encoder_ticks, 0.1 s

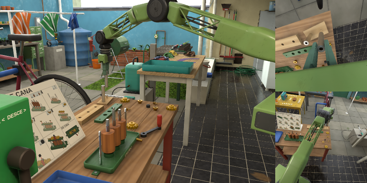R joints -2 68 47 0 64 -21, 1153 43 174, 0 0 -100, 39 -92 0, 21. Torso joints 775. Base. Camera -44 1020 524, 65 -70 -29, -73 -68 0
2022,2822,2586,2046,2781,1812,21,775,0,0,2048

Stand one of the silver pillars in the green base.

2022,2805,2574,2046,2812,1812,1,775,0,0,2048
